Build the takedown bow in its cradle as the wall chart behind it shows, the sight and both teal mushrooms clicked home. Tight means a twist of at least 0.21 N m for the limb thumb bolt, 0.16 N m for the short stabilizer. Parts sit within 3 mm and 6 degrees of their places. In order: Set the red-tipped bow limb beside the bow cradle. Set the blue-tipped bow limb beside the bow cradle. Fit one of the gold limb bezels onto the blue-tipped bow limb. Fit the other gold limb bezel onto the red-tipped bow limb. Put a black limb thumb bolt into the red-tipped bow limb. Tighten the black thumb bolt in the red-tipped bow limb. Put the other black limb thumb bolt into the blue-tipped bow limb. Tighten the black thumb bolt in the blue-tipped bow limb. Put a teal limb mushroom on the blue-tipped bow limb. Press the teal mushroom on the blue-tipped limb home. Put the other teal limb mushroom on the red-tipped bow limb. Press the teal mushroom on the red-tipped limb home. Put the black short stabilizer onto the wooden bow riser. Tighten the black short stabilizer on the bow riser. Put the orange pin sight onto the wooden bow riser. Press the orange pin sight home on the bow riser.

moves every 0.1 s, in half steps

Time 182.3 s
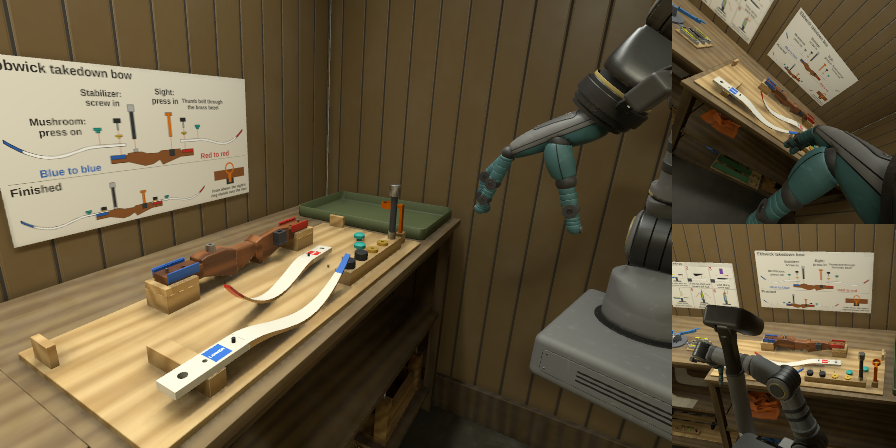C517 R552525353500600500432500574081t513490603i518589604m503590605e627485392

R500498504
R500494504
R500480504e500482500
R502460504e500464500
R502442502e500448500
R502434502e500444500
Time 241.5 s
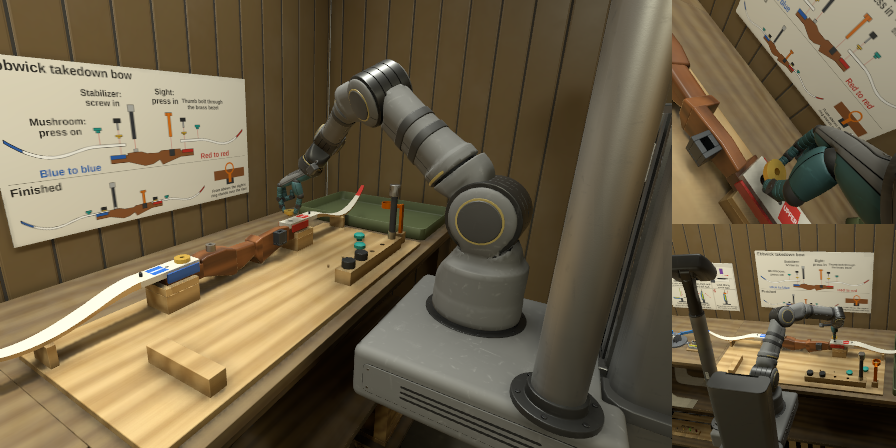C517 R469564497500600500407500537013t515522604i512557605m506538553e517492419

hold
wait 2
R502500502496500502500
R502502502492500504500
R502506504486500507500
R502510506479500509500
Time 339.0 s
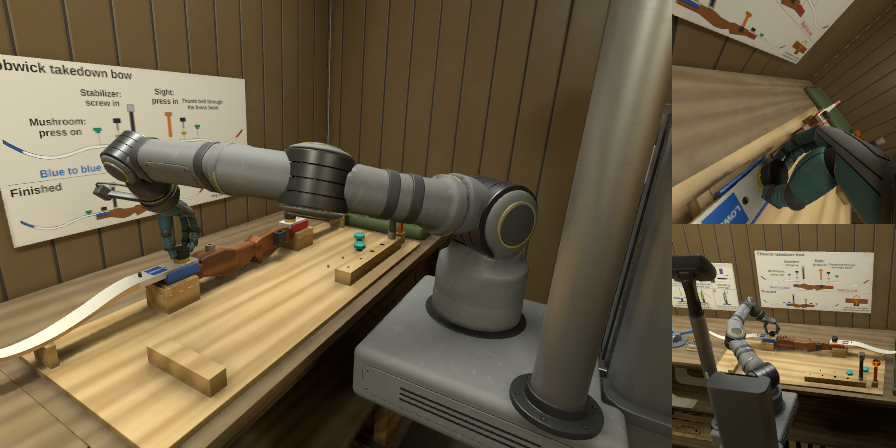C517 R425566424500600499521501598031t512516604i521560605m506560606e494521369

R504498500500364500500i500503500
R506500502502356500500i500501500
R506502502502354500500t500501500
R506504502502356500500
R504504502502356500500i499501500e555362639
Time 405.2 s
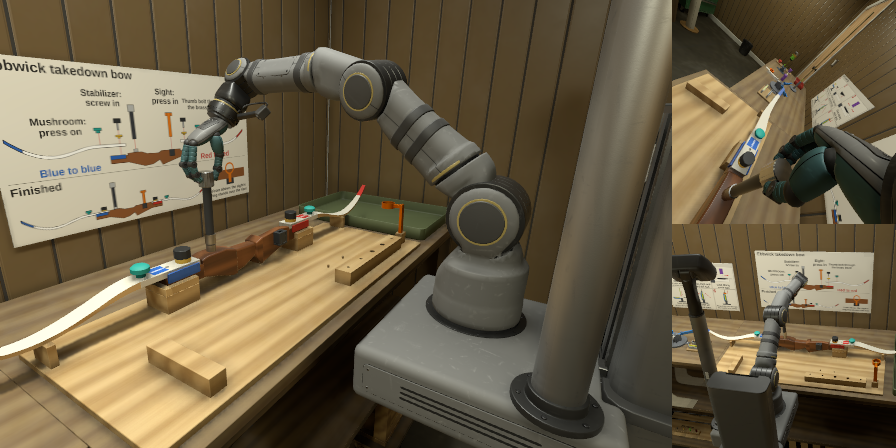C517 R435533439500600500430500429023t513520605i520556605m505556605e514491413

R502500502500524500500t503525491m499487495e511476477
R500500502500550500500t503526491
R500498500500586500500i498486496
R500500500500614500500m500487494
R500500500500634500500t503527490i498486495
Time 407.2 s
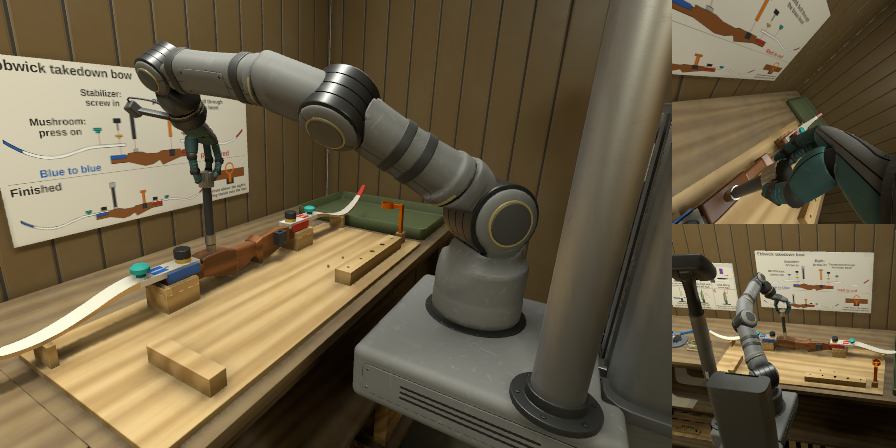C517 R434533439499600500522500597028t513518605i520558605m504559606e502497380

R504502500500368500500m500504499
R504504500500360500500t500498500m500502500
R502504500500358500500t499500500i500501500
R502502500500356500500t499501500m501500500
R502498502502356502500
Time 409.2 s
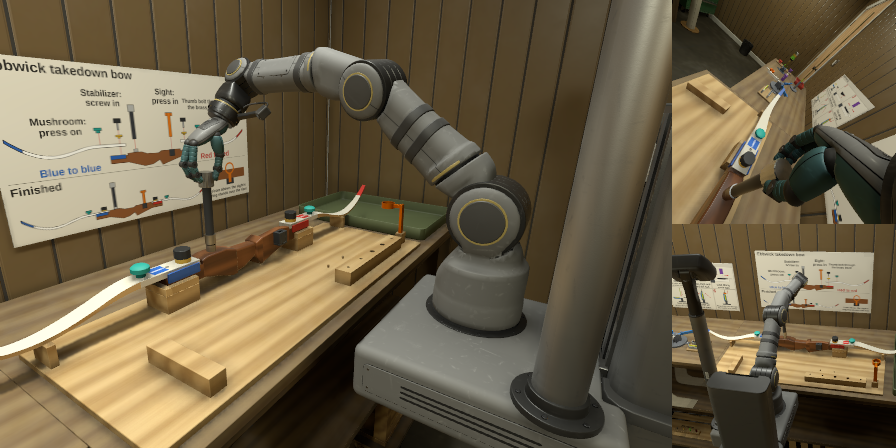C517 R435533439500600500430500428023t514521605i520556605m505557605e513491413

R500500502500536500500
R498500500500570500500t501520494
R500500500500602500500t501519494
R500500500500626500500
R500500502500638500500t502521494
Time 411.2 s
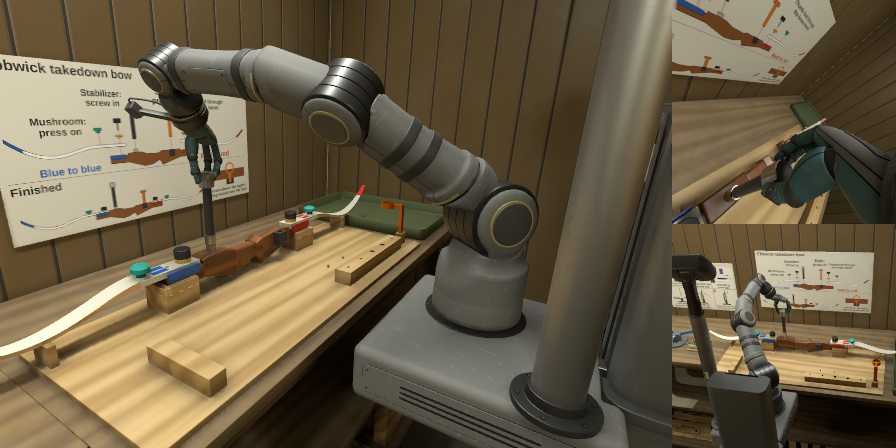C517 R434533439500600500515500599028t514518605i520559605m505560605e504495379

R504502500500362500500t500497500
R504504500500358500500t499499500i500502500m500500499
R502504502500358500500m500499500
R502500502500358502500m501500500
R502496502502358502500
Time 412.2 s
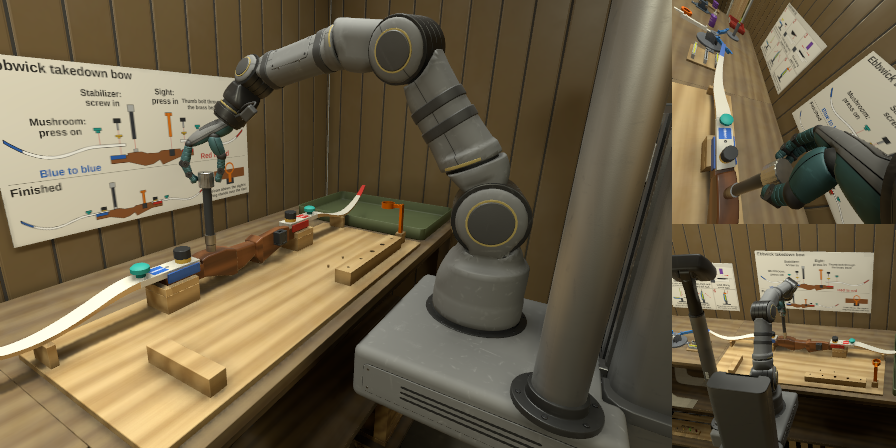C517 R435533438501600501403501477033t513516605i520562605m505562605e522479401

R500500504496384502500m500495500
R504500504496416502500t500501500i500495500m500495500
Ri500495500
R504502502498478500500i500495500m500500499
Rt499507498i500498499m500498499
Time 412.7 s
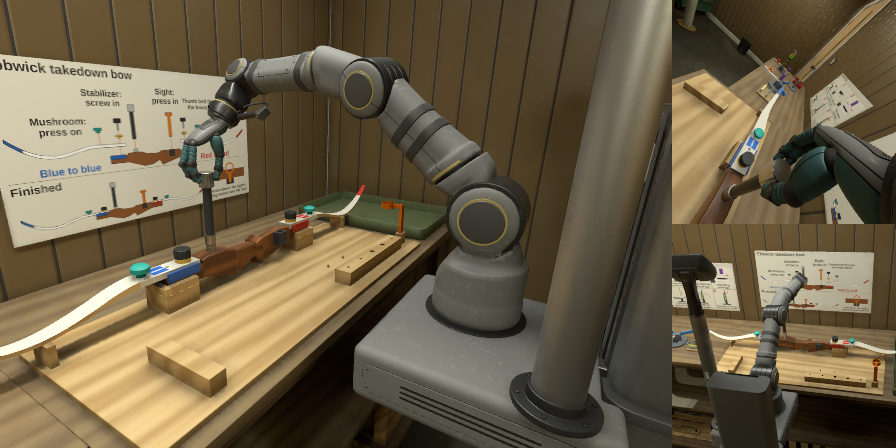C517 R435533439499600500430500429026t514518605i520556606m505557605e514491412

Rt500518496i499494498m500493498
Rt501522494i498491497m500491497
R502500502500504500500t501520494i498490497m500491497
R500500502500526500500i498489496m499490496
R500500500500552500500t501520494
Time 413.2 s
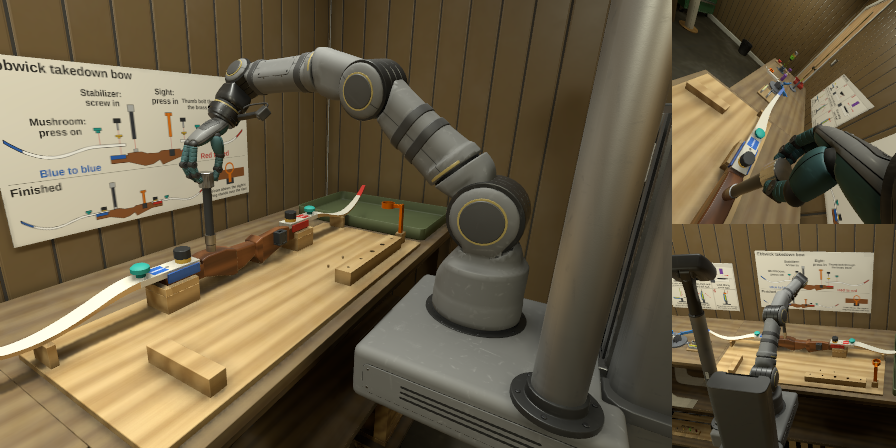C517 R435533439500600500428500430023t513521604i520556605m505556605e514490412

R500500500500588500500
R500500500500614500500t502521494i499489497m500490497
R500500502500632500500t502522493
R500500502500640500500i499488497
R500500502500642500500t503525491i498487496m500488495
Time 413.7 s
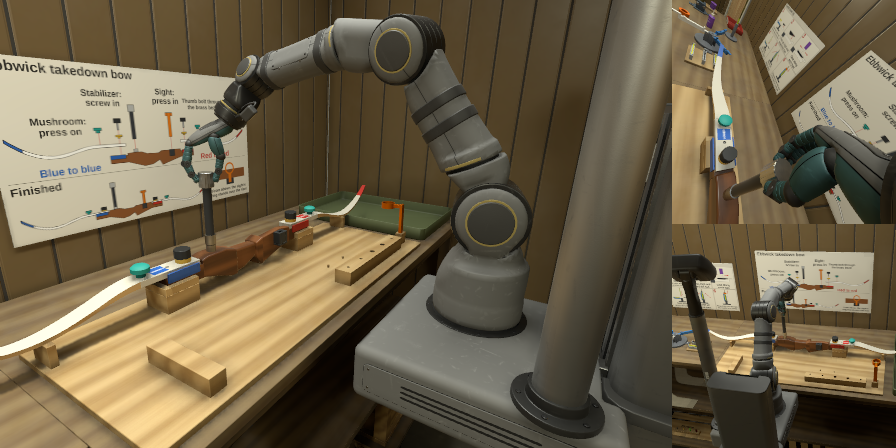C517 R435533439501600500400501498022t513521604i521555605m505556605e525477398

R500502502500642500500t504526491i498486496m500487495e503490410
R500502502500642500500
R498500502502642500500
R498500502502644500500t504526490
R498500502504644500500
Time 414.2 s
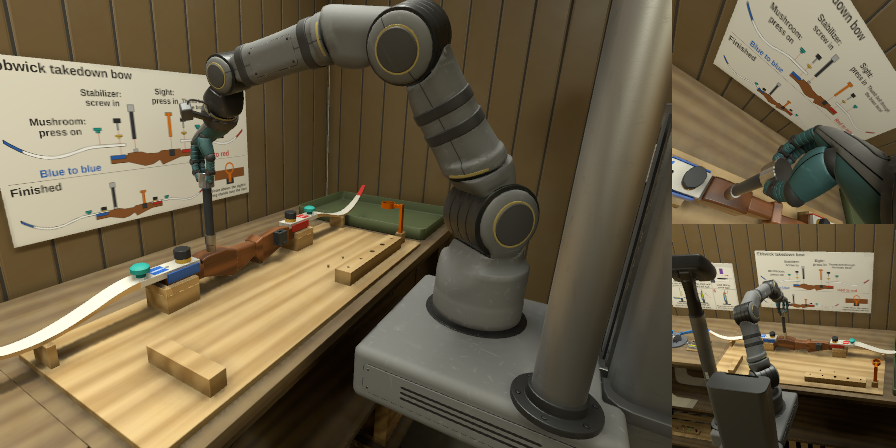C517 R435533439500600498442502582022t513521604i521555605m506556605e520479381

R498498500504646498500
R498498500502642498500t503521494i497490497m499490497
R498500500502624498500t501507499i499497499m500497499
R500500500502596498500t500499500i500501500m500501500
R502502498500540498500t500499500i501501500
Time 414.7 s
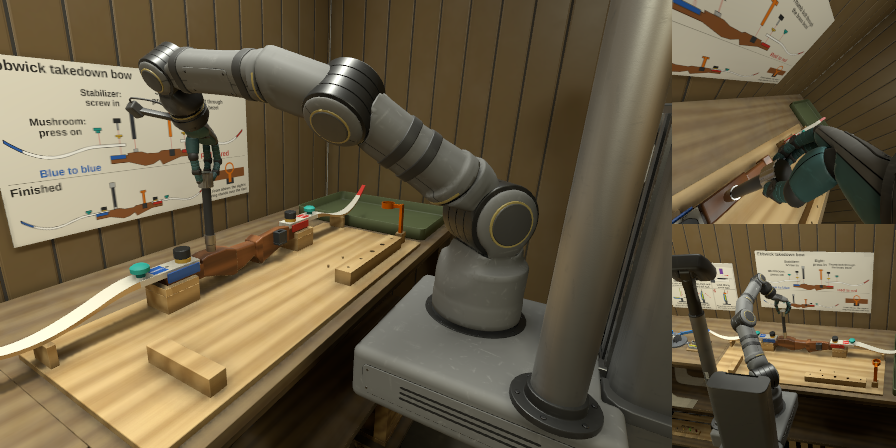C517 R434533439499600500529500596025t512519605i521556606m506557605e501498382

R502502498500482498500t501499500i501502500m500501500
R504500498498426498500t501499500i500502500m500502500
R504500498500388500500t501497500i500505500m500504500
R504502500500368500500i499504500m500504500
R504504500500360500500t500499500m500502500
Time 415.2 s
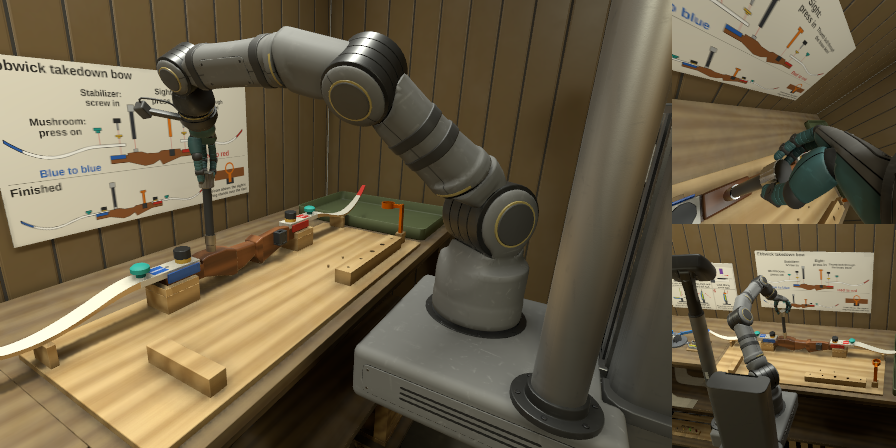C517 R435533439500600499487501599032t513516605i521560606m506562606e510488377

R502504500500358500500i499501500
R502502500500356500500
R500498502502356502500
R502494504502358504500
R500494504500358504500e506504580
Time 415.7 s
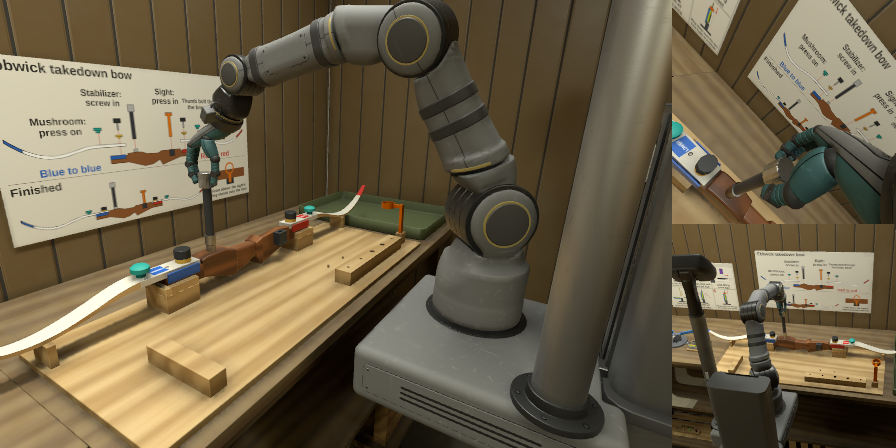C517 R435534438502600500410502544033t513516605i520561606m506562606e526476390

R500494504500358504500
R498496504498356502500
R498498504498360504500t499504500i500496500m499496500
R500500504496376502500t499506500i500494500m499494500
R502500504496398502500t500506500i500494500m500494500
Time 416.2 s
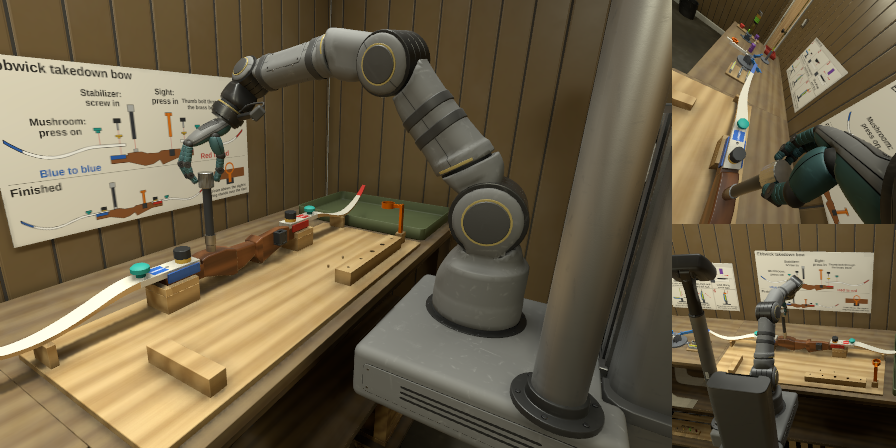C517 R435533438500600501413501451028t513518605i520558606m505559606e519484407

R504500504496434500500t500500499i500494500m500494500
Rt499502499i500498499m500499499
Rt499513497i499495498m500495498
Rt500524493i498491497m500491496
Rt501530490i498486496m499487495
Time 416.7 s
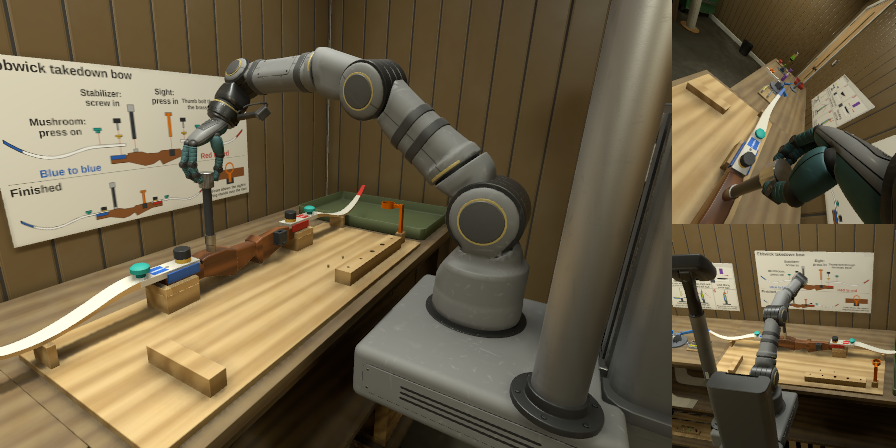C517 R435533439500600500430500428023t514520604i520555605m505557605e514491413

Rt501528490
R500500502500512500500t501527490m499487494
R500500502500536500500
R498500502500570500500
R500500500500602500500
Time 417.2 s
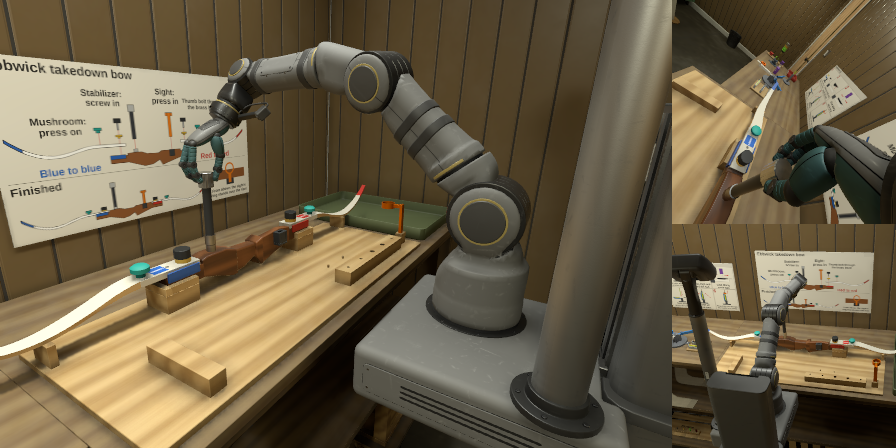C517 R435533439500600500420500440022t513522604i521555605m504557605e516487410

R500500500500626500500
R502502500500638500500
R500502502500642500500
R500502504500642500500e515480411
R498502504500642500500
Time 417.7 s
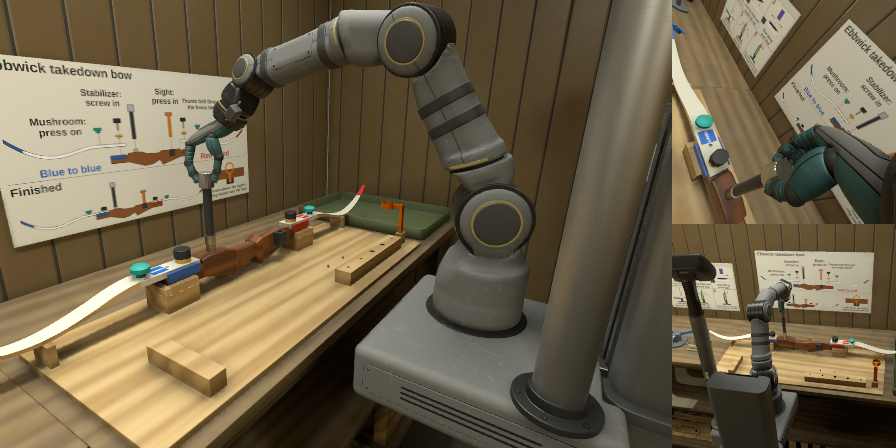C517 R435533438501600499404501527021t512522604i521555605m504557605e526476394

R498502504502642500500
R500500504504642500500
R500500504504644500500
R500500504504644498500
R500498504502646498500t504526490i497486495m501486495
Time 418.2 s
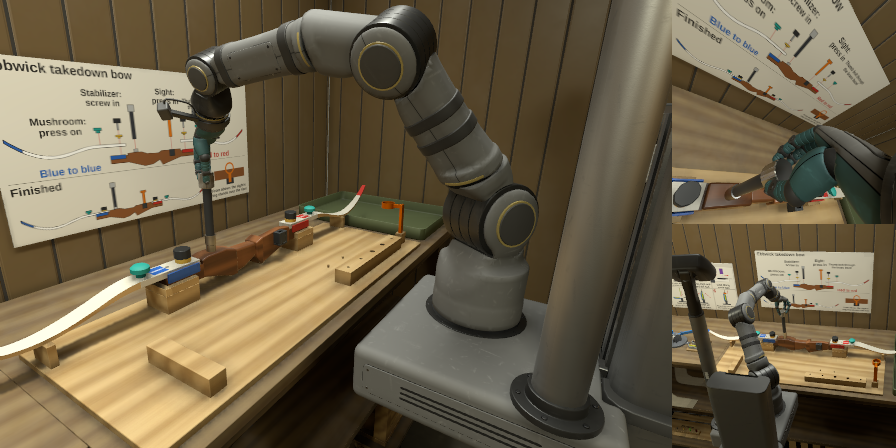C517 R435533439499600499469501595021t512522604i521555605m504557605e514484378

R500500502502634498500t502514496i498493498m501493498
R500500502502614498500t500501500i500501500m499500500
R502502500t500499500m499501500
R504502500500512498500i500502500m499501500
R504502500498452500500t501499500i500502500m500502500
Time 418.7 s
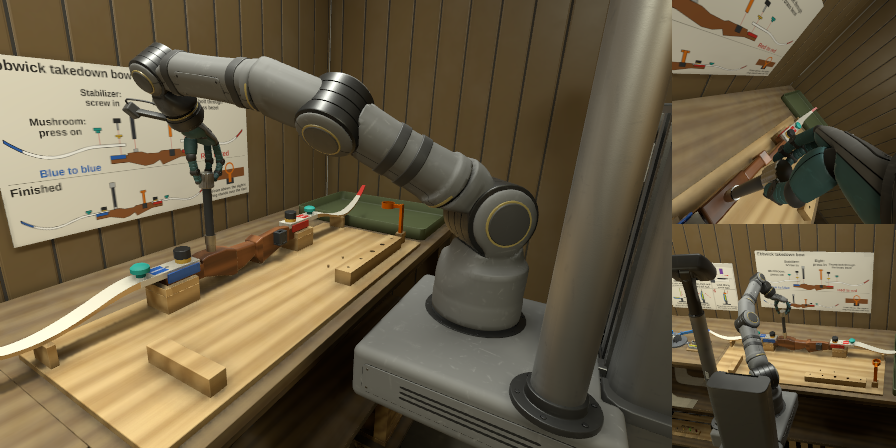C517 R434533439500600500536500593026t511519605i521556606m504559606e499501384

R504500500498404500500t501498500i500503500
R504500500500376500500t500496500i500506500m500504500
R504502500500362500500t500497500i499504500m501502500
R502502500500358500500t500499500
R502502498500356500500
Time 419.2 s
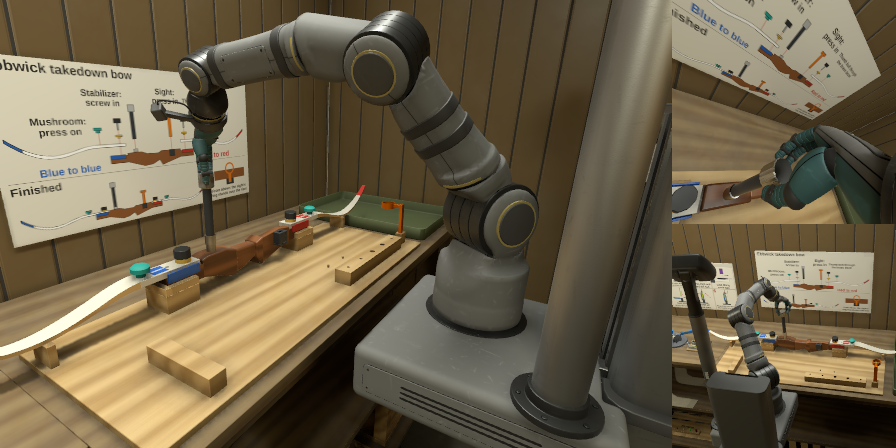C517 R435533439501600499459501591033t512516605i520562606m505562606e516482379

R500500500500356502500
R502496502502356502500
R500494504502358504500
R500494504500358504500e492516580
R498494504498358504500
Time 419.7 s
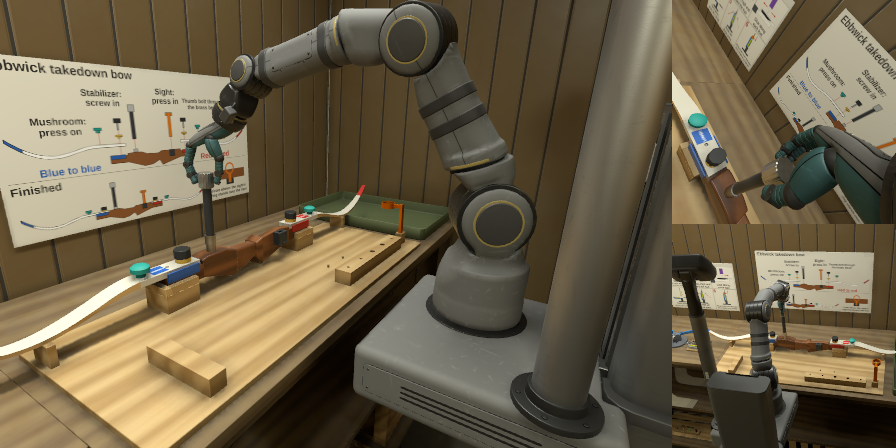C517 R435534438502600500403502526033t512516605i520562606m505562606e526476395

R498496502498356504500
R498498502496366504500t500506500i500494500m500494500
R502500504496384502500
R504500504496416500500t500501500i500494500m500494500
R504500504498452500500i500494500
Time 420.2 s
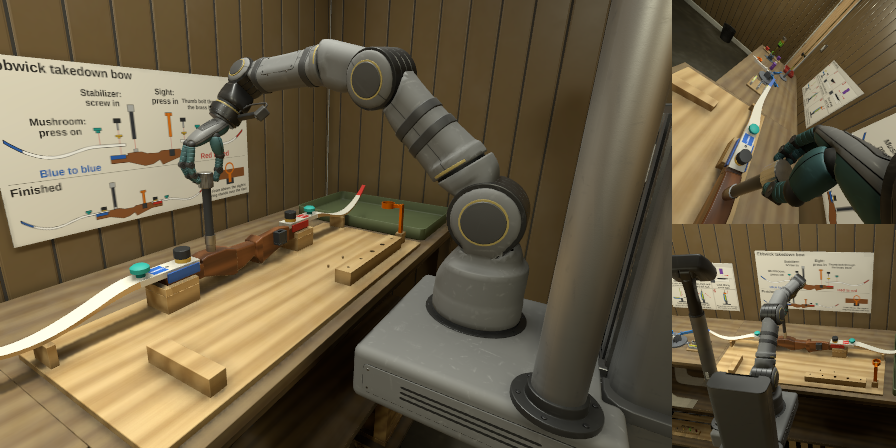C517 R435533439500600501424500435026t513519605i520556606m505557606e515488411

Rt499503499i500498499m500498499
R502500502498494500500t500514497i499494498m500495498
Rt502524493i498490496m500491496
R502500502t503529489i498486495m500487494
R502500502500504500500t502527490
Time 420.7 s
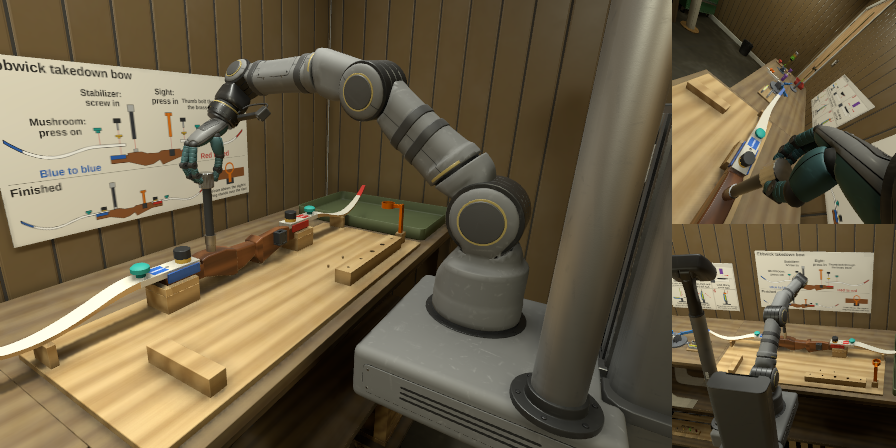C517 R435533439500600500430500428022t513521604i521555605m506556605e514491413

R500500500500524500500i497486495
R500500500500552500500
R500498500500586500500t502520494i498489497m499490496
R500500500500614500500t502519494
R500500500500632500500i498490497m499491497
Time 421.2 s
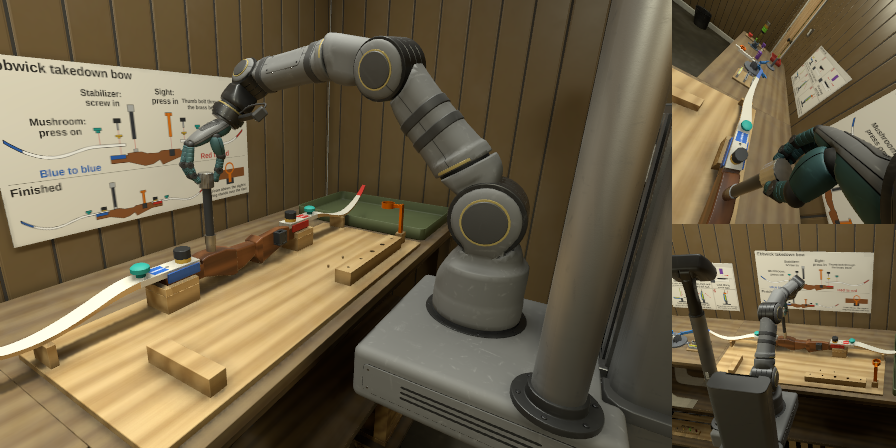C517 R435533439500600500408500460022t513521604i521555605m506556605e520482405

R502500500500640500500t503521494i498489497
R500500502500642500500t504524492i498488496m499489496
R500502502500642500500t504526491i498487496m499487495e503488410
R498502502500642500500t504527490i497486495
R498500502502644500500
